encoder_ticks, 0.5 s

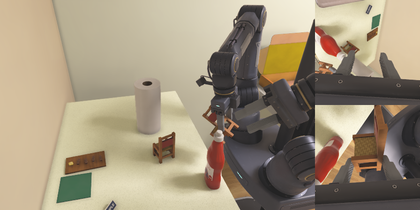R joints -75 21 -28 99 3 83 94, 260 28 186, -16 0 -99, -72 -68 11, 57. L joints -3 -37 4 112 3 59 78, 315 224 335, 71 -33 -63, 66 -3 75, 50. Torso joints 499. Base. Camera 615 653 686, -15 -83 -53, -98 19 -2
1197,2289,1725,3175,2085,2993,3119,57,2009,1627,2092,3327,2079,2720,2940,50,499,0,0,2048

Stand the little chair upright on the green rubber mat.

1202,2295,1724,3161,2077,2994,3108,47,2009,1627,2090,3327,2079,2720,2939,50,499,0,0,2048
